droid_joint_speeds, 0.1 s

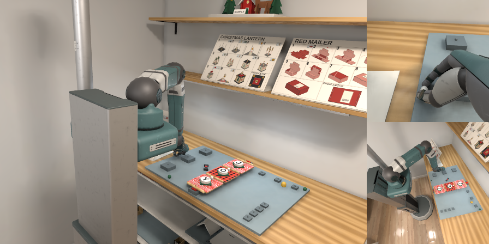R joints -30 79 93 -38 59, 556 333 907, 6 63 -78, 97 -22 -11, 2, tips 15 35 124, 16 59 125, 7 44 70. Torso joints 905. Base. Camera -484 -718 1582, 68 66 -30, 71 -70 5

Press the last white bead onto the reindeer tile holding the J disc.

[0.00, 0.00, 0.00, 0.00, 0.00, 1.00, 0.000, 0.000, 0.000, 0.000, 0.000, 0.000, 0.000, 0.000, -0.009, 0.000, 0.000, 0.000, 0.00]
